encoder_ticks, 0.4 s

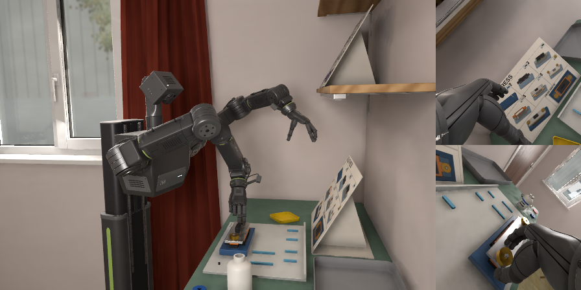R joints 119 -15 -128 98 109 -81 164, 404 31 69, -1 1 -100, 38 -93 -1, 44, tips 12 11 104, 20 67 105, 5 68 105, -8 34 56, -18 33 50. L joints 139 52 -119 95 96 -70 40, 559 270 344, 0 0 -100, -100 0 0, 81, tips 13 10 103, 18 -89 104, 3 -90 105, -11 -90 102, -24 -88 86. Torso joints 673. Base. Camera 939 -1207 527, -45 88 -13, 89 45 -2
3405,1874,597,3164,3287,1128,3916,44,12,11,104,20,67,105,5,68,105,-8,34,56,-18,33,50,3630,2638,693,3130,3140,1252,2506,81,13,10,103,18,-89,104,3,-90,105,-11,-90,102,-24,-88,86,673,0,0,2048

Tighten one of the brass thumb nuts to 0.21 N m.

3484,1896,631,3214,3304,1130,3860,79,12,-7,104,20,87,105,5,87,105,-8,34,55,-18,33,49,3631,2639,693,3131,3140,1251,2507,81,13,10,103,18,-89,104,3,-90,105,-11,-90,102,-24,-88,86,673,0,0,2048
